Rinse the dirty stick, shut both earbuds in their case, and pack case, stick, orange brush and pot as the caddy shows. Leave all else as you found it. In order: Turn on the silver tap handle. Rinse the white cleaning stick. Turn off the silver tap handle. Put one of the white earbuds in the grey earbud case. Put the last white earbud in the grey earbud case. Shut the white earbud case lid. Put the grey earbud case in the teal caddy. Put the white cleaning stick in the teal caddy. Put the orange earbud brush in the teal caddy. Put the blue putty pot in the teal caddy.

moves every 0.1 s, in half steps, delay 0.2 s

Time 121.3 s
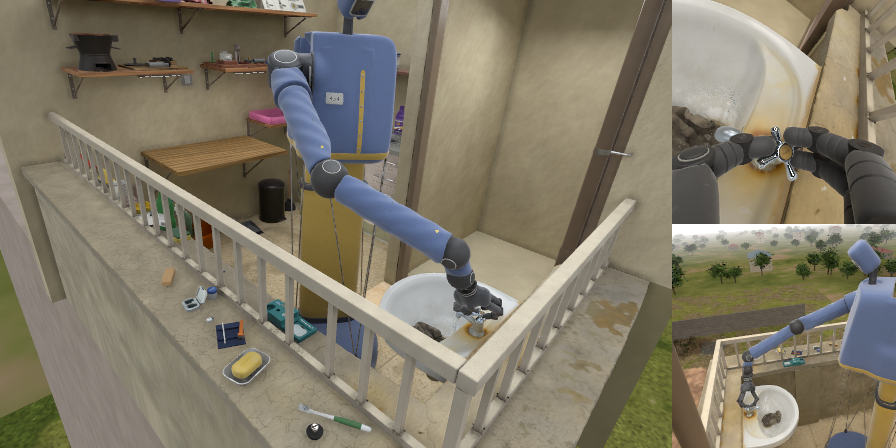C526 R636706522552577537583464458012t500479658i515508656m485518660e504600545

R502496504500516500500t500502499i500504502
R502498504500526500500m500496499
R502496504500530500500t500502499i500502501
R500496503500532500500m500497499
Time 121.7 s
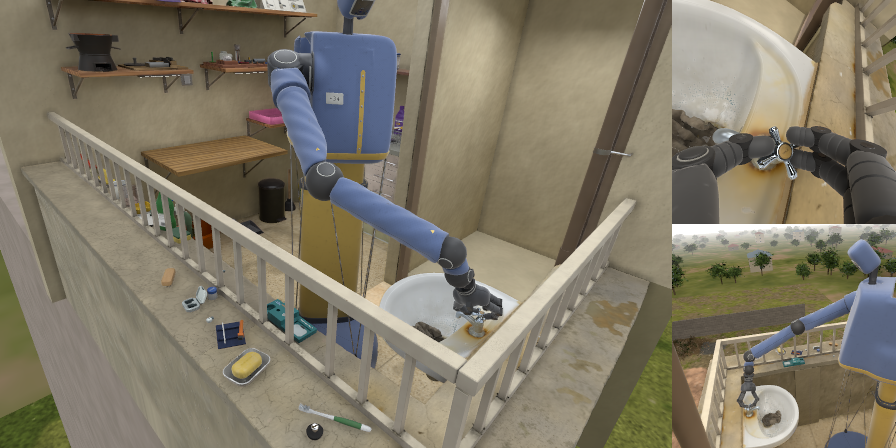C526 R636706522556578529577464448015t500478659i515513659m485518661e497605545

R503496503501534499500t500502499i500502501
R503496503501534499500e458534513
R502496504501534499500t500502499
R501496501500534500500
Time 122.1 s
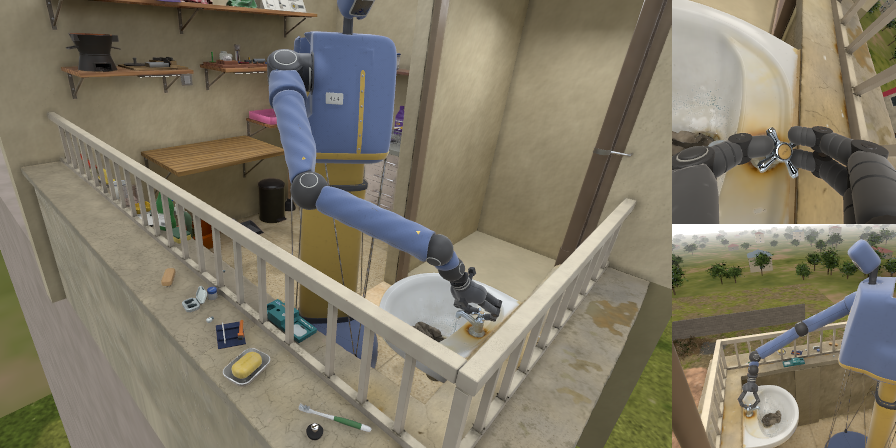C526 R637706521561577517565464433017t500477659i515514660m485518662e486613547

R501496501500534500500
R501496501501532499500m500497498
R501496501501532499500t500502499
R501496501500534500500
